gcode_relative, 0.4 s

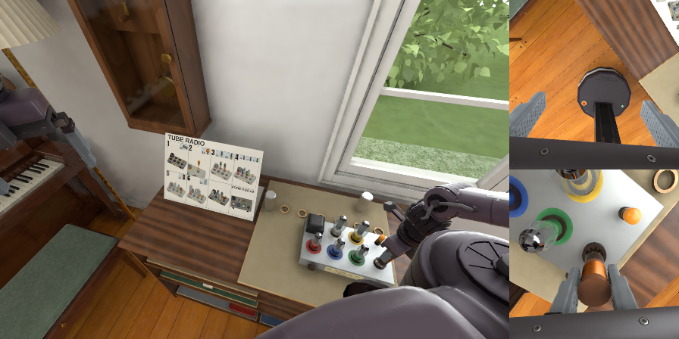R 164 -537 137, 0 0 -100, -9 -100 0, 31. L 492 137 550, 0 0 -100, 0 -100 0, 110. Base. Head -29 46. Camera 124 -41 800, 61 -33 -72, -48 -88 0

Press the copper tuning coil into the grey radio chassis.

T1 G91 G1 X0.9 Y-0.5 Z-14.5 A0.0 B0.0 C0.0 S16.3
T2 G91 G1 X0.3 Y-0.2 Z-0.1
